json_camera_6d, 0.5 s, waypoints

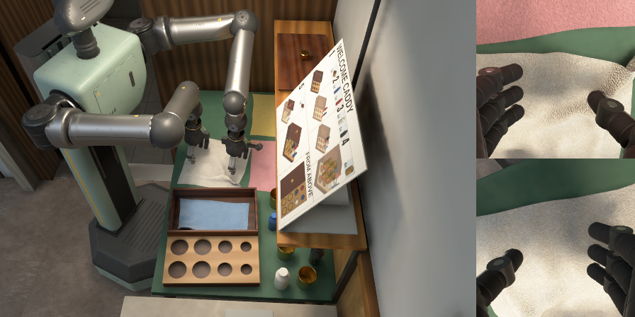R -160 -25 1578, 0 61 79, 31 -75 58, 63, tips 0 -42 145, 23 39 146, 0 39 147, -23 39 147. L -7 15 1544, 0 61 79, -30 76 -58, 63, tips 0 41 145, 23 -39 147, 0 -39 147, -23 -39 147. Base. Camera 2065, 0 -62 -78
{"right": {"position": [-0.160, -0.025, 1.578], "rotation": [-0.951, -0.246, 0.189, 0.310, -0.752, 0.582], "gripper": 0.063, "thumb": [0.000, -0.042, 0.145], "index": [0.023, 0.039, 0.146], "middle": [0.000, 0.039, 0.147], "ring": [-0.023, 0.039, 0.147]}, "left": {"position": [-0.007, 0.015, 1.544], "rotation": [0.955, 0.235, -0.183, -0.298, 0.758, -0.580], "gripper": 0.063, "thumb": [0.000, 0.041, 0.145], "index": [0.023, -0.039, 0.147], "middle": [0.000, -0.039, 0.147], "ring": [-0.023, -0.039, 0.147]}, "base": [0.000, 0.000, 0.000]}

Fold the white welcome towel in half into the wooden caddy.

{"right": {"position": [-0.160, -0.008, 1.598], "rotation": [-0.951, -0.246, 0.189, 0.310, -0.752, 0.582], "gripper": 0.063, "thumb": [0.000, -0.041, 0.145], "index": [0.023, 0.040, 0.146], "middle": [0.000, 0.040, 0.147], "ring": [-0.023, 0.039, 0.147]}, "left": {"position": [-0.009, 0.035, 1.563], "rotation": [0.955, 0.235, -0.183, -0.298, 0.758, -0.581], "gripper": 0.063, "thumb": [0.000, 0.041, 0.145], "index": [0.023, -0.039, 0.147], "middle": [0.000, -0.039, 0.147], "ring": [-0.023, -0.039, 0.147]}, "base": [0.000, 0.000, 0.000]}
